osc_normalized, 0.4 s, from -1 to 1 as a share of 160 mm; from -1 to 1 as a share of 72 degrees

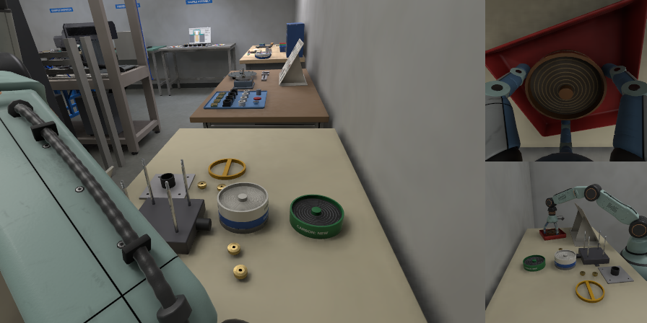R 481 -394 31, -1 0 -100, 59 81 -1, 121, tips 0 -69 148, 59 33 147, -59 33 147. Base. Camera 500 -430 431, -4 88 -47, 100 2 -5

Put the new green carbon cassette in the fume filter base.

[0.063, 0.177, 0.393, 0.000, 0.000, 0.000, -0.95, 0.000, -0.037, -0.008, 0.037, 0.027, -0.006, -0.037, 0.027, -0.006, 0.000, 0.000, 0.000]
